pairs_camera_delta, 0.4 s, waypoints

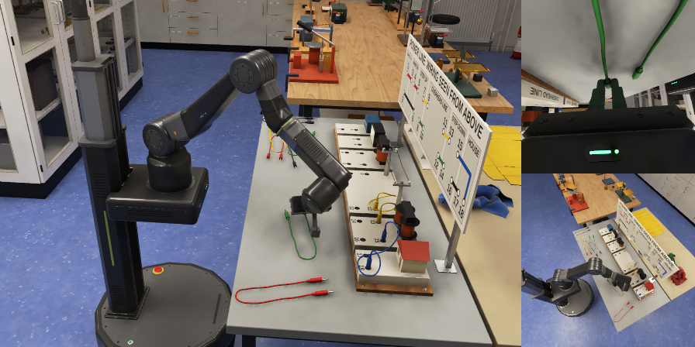R 134 111 1501, -10 23 97, -99 8 -12, 10. Base. Camera 854, 2 -87 -49

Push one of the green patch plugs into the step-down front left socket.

position x=+19 y=-48 z=-39 rotation rx=-8.1 ry=+4.0 rz=-21.5 grip=-10
